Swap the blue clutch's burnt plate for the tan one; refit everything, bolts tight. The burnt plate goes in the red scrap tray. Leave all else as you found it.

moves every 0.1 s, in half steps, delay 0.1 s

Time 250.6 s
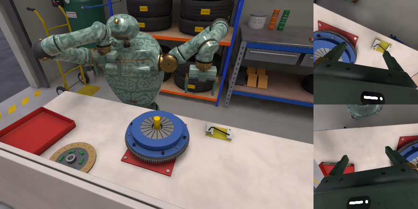C537 R444606456500600500598500482110e373570453 L554613421500600500598500483110e586556486

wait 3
Re498498501 Le503496497
hold
Re497494503 Le505490496
R499502503e498492505 Le506488495
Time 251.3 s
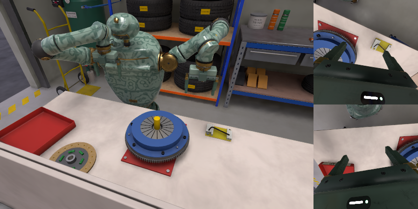C537 R444606456501600500598500482110e373569453 L554613420500600500598500483110e586555486

Re496490506 Le508486494
Re496490506 L501502502e508486494
Re496488506 Le508484494
R500500500e497488508 Le509484491
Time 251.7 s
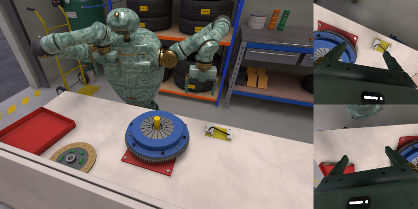C537 R444606456500600500598500482110e372567454 L554613420500600500598500483110e588553485

Re497486508 Le509482491
Re497484508 L500500500e509480491
Re498484510 Le509478490
R498502501e496482511 Le509478490
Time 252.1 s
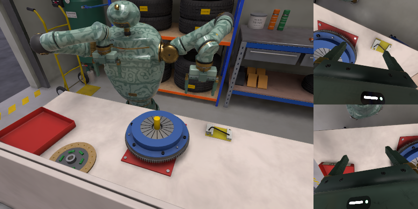C537 R444606456501600501598500482110e372564456 L554613420500600501598500483110e589549484

Re497482512 Le507476490
Re499480512 Le507476490
Re499480512 Le506476489
Re499480512 L500498500e504474489
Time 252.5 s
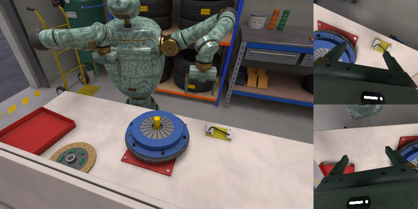C537 R444607456501600501598500482110e371560458 L554613421500600501599500483110e591543482

Re499480512 Le504474489
Re500478511 Le503474488
R499500503e500478511 Le501472488
Re500478511 Le500472489
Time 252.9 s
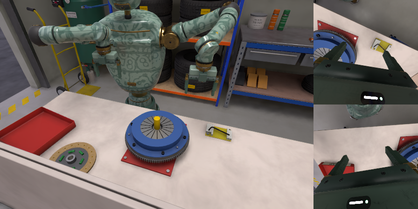C537 R444607456501600501598499482110e371556460 L554613421500600501599500483110e592537479

Re500480511 Le500474489
Re502480510 L499498498e499472487
Re502478510 Le496470486
Re502478510 Le496472486
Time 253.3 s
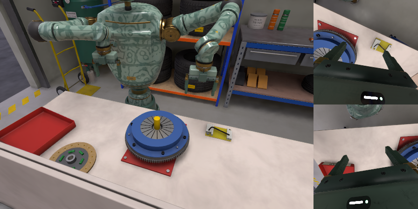C537 R444607456501600501598499482110e371551463 L554613420500600501599500483110e592531477

R498498501e502480510 Le497472488
Re502480510 Le494470487
Re504480509 Le492470486
Re504482509 Le492474488
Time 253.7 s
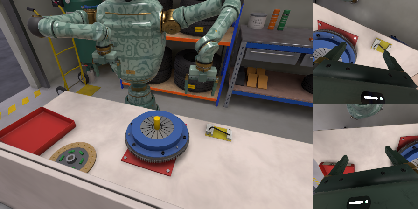C537 R444607456501600501598499482110e371547465 L554613421500600501599500483110e591525474

Re505482506 L500498500e495476489
R499498503e505484506 Le493478490
R499498503498498501500e504486505 Le493480490
Re504488505 L498496501e496484491
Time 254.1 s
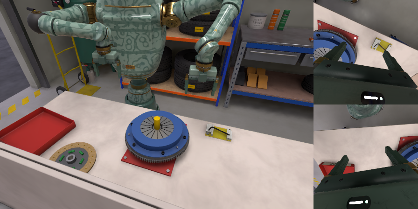C537 R444607456501600501598499482110e372543467 L554614421500600500599500483110e589519471

R501498502500500500500e504490505 Le497486493
Re503490503
Re501492502 Le496490495
R500496500
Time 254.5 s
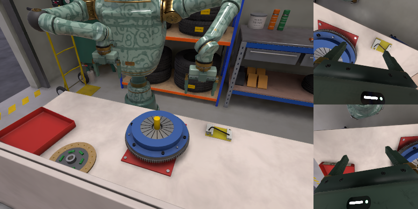C537 R444607456501600500598500482110e373541468 L554613421500600500599500483110e588516469

Re501496502 Le498494496
L501498502
hold
hold
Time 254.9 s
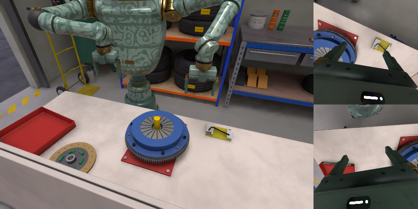C537 R444606456501600500598499482110e373540468 L554613421500600500599500483110e587515469

hold
hold
B502504499
B505513497
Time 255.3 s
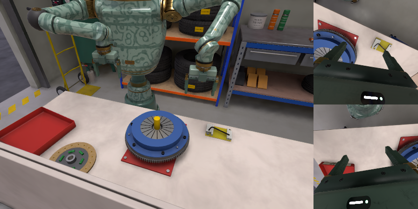C537 R444606456501600500598499482110e373540468 L554613421500600500599500483110e588515469

B510523494
L505502498500502500500 B514532491
B517541488
B520548486
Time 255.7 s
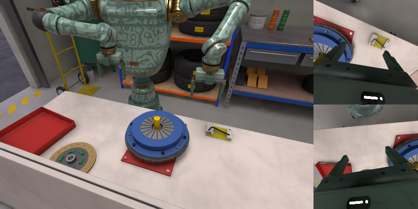C537 R452606450501600500598499480110e379540464 L562613412500600500598500480110e594515462

B523554485
B526558484
B527561483
B528563483
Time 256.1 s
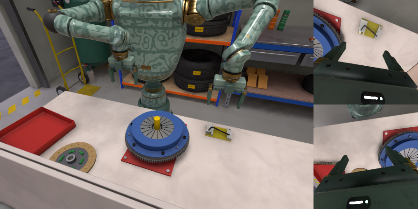C537 R469606437501600500597499476110e396540455 L577613394500600500597500476110e611515443

B527563483
B526561483
B525557484
L498498501 B523552485
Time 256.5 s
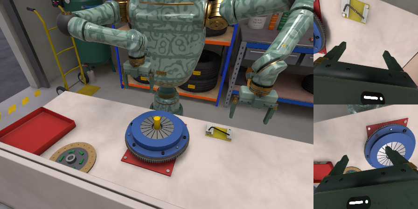C537 R488606420501600500596499471110e416540442 L594613372500600500596500471110e630515419

B520546487
B517539489
B513530492
B508521494
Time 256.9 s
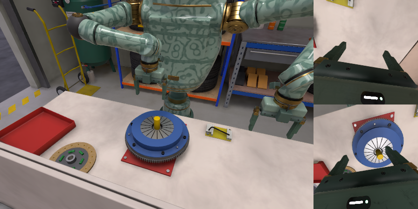C537 R501606408501600500595500467110e431540432 L604613356500600500595500467110e643515401

B504511497
hold
hold
hold
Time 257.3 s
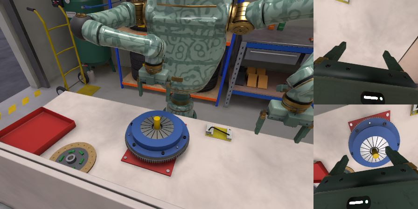C537 R503606406501600500594499467110e435540429 L606613353500600500594500467110e647515395

hold
hold
hold
hold
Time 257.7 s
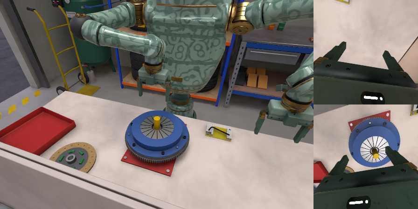C537 R503606406501600500594499467110e435540429 L606613353500600500594500467110e647515395

hold
L508500503500502500500
L525502511501508497500
L544504524504518494500
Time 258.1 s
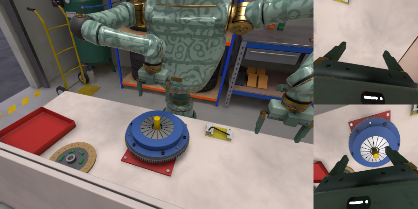C537 R503606406501600500594499467110e435540429 L607613353500600500594500465110e647515396

L560508537506528493500
L568514549508536494500e558538551
L566524560513546494500e559558555
L555536570516556497500e557572560
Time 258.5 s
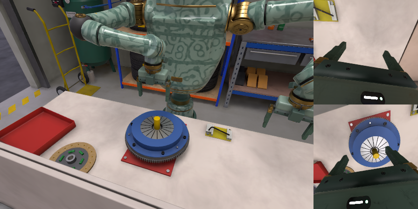C537 R503606406501600500594499467110e435540429 L620615362505600504584498445110e656520404

L534546577516566502500e547586560
L506552578516576506500e537602554
L477554572515584509500e522612549
L450552560509588511500
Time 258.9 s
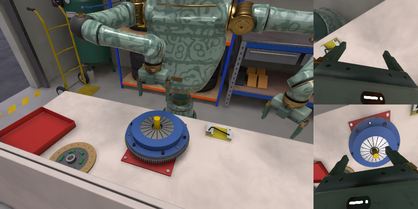C537 R503606406501600500594499467110e435540429 L624625378506599512546508412110e667538417

L425544542504592514500
L411534531499592513500
L403520517495586513500
L402510506492578512500e452592491
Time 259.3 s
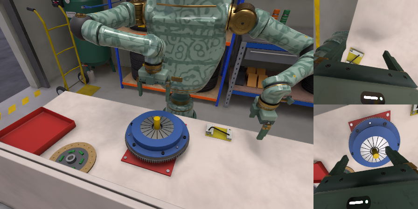C537 R503606406501600500594499467110e435540429 L608634386504599510480511403110e664564422

L412500500489568509500e452578491
L429496499488552508500e458556490
L452494500492536506500e470534492
L473496499495520504500
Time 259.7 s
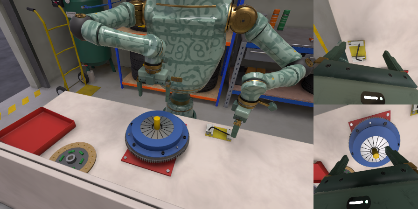C537 R503606406501600500594499467110e435540429 L590634386501600501438502421110e654580419

hold
L498498501500500500500
hold
hold
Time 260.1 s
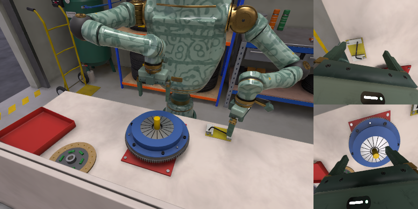C537 R503606406501600500594499467110e435540429 L588634385500600500434500425110e652583419

L501500502
R502498499499502498500
R505496496498506496500e500492500
R508496492498510495500e502488499
R511492486499514492500e502486499
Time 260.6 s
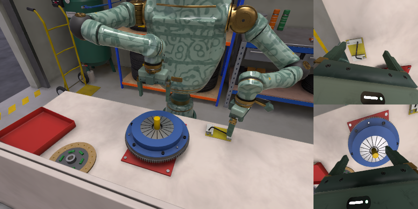C537 R504606405503600499593497464110e434539429 L588634385500600500434500425110e652583419

R516488482498520490500e502484499
R521486478498526486500e502478499
R525482473498530481500e502474499
R530476469498536477500e499470503
